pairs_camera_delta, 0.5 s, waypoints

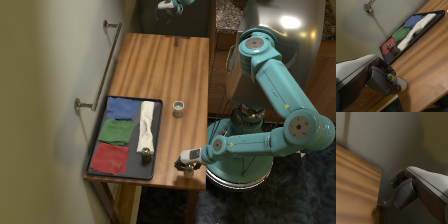R -27 -490 1582, -13 53 84, -88 -45 15, 45, tips 15 16 124, 21 77 125, 4 77 125. L 81 208 1123, 0 59 81, 100 8 -6, 29, tips 15 -24 124, 21 -67 125, 4 -70 126. Base. Camera 1107, 0 -59 -81

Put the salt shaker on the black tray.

R: position x=+0 y=+0 z=+0 grip=-1 thumb thumb_x=+0 thumb_y=+0 thumb_z=+0 index index_x=+0 index_y=-1 index_z=+0 middle middle_x=+0 middle_y=-1 middle_z=+0 | L: position x=-52 y=-18 z=-16 rotation rx=+0.0 ry=+0.1 rz=+0.1 grip=-15 thumb thumb_x=+2 thumb_y=-15 thumb_z=-3 index index_x=-1 index_y=+9 index_z=-2 middle middle_x=+0 middle_y=+7 middle_z=-2 | base forward=+0 left=+0 turn_left=+0.0
